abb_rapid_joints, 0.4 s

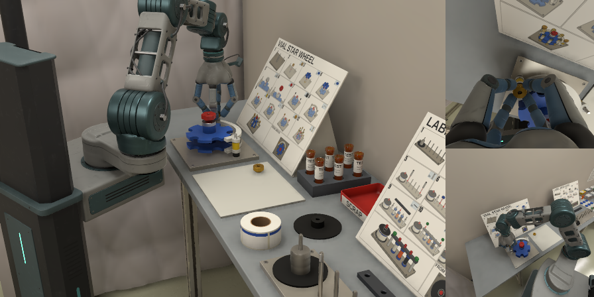R joints 98 -118 26 91 0 63 163, 433 -24 85, 0 0 -100, -80 -60 0, 24, tips 0 -21 157, 21 0 157, 0 22 157, -22 0 157. Torso joints 575. Base. Camera -757 -1177 687, 66 63 -40, 68 -73 -4
MoveAbsJ [98.1,-117.7,26.4,90.7,0.2,62.9,162.7], vmax, fine, tool0;
g_MoveTo 23.8;
Set_thumb [0.0,-21.1,156.7];
Set_index [21.3,0.0,156.6];
Set_middle [0.0,21.7,157.1];
Set_ring [-21.7,0.0,156.8];
Set_torso [574.7];
Set_base [0.0,0.0,0.0];

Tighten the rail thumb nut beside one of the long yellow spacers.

MoveAbsJ [97.1,-116.8,25.9,91.4,0.1,62.7,154.1], vmax, fine, tool0;
g_MoveTo 32.8;
Set_thumb [0.0,-26.4,156.6];
Set_index [26.3,0.0,156.4];
Set_middle [0.0,26.6,157.1];
Set_ring [-26.8,0.0,156.9];
